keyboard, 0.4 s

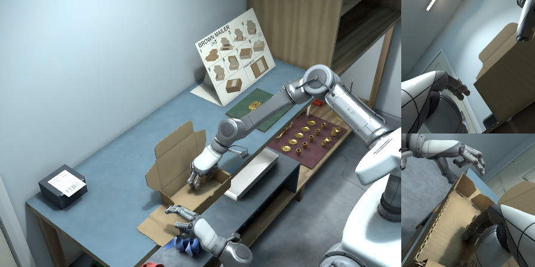R -20 1269 1243, -14 98 13, -77 -2 -63, 37, tips 14 24 134, 26 77 135, 6 78 135, -11 43 71. L -107 1251 1046, -86 29 42, 26 96 -13, 94, tips 10 4 134, 26 -106 135, 7 -106 136, -10 -43 71. Base. Camera 1289, -1 64 77, 100 2 0

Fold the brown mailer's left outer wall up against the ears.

R> z9 thumb 0 1 0 index -1 1 0 L> a2 w1
